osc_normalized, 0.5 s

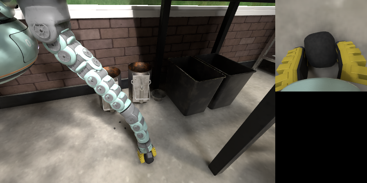R 545 -249 19, 14 -30 -94, -98 -14 -11, 46. Camera 378 -547 719, 25 76 -60, 95 -30 2

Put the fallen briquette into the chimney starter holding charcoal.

[0.005, 0.002, 0.001, -0.003, 0.008, -0.006, 0.23]
